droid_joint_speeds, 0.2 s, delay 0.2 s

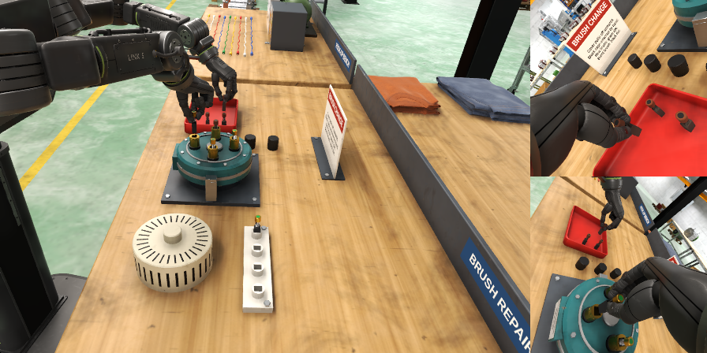R joints 106 19 -102 104 93 -41 14, 451 102 1046, 1 5 -100, 30 95 5, 4, tips 12 31 104, 19 47 105, 5 48 104, -8 34 51, -18 33 47. L joints 117 100 -124 119 73 -47 15, 436 413 961, 5 -1 -100, -98 17 -5, 3, tips 13 -30 104, 20 -45 106, 6 -46 105, -9 -34 52, -18 -34 47. Torso joints 728. Base. Camera 731 -655 1435, -12 82 -56, 98 19 7

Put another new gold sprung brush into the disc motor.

[0.00, 0.00, 0.00, 0.00, 0.00, 0.00, 0.00, 0.99, 0.000, 0.000, 0.000, 0.000, 0.000, 0.000, 0.000, 0.000, 0.000, 0.000, 0.000, 0.000, 0.000, 0.000, 0.000, 0.00, 0.00, 0.00, 0.00, 0.00, 0.00, 0.00, 1.00, 0.000, 0.000, 0.000, 0.000, 0.000, 0.000, 0.000, 0.000, 0.000, 0.000, 0.000, 0.000, -0.003, 0.005, 0.003, 0.000, 0.000, 0.000, 0.00]
